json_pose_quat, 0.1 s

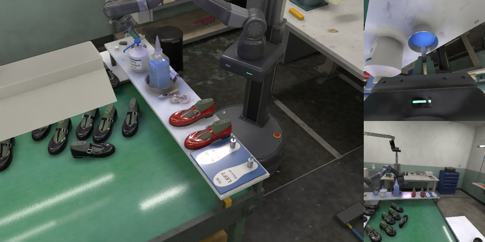R 350 -540 100, -22 50 -84, -92 -40 0, 9. Base. Camera 1737 716 1243, -59 -42 -69, -57 82 -1
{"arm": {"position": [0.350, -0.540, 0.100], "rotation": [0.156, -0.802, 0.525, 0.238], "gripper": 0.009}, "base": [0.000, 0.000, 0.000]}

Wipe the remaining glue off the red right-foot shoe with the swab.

{"arm": {"position": [0.351, -0.539, 0.094], "rotation": [0.156, -0.803, 0.525, 0.237], "gripper": 0.000}}
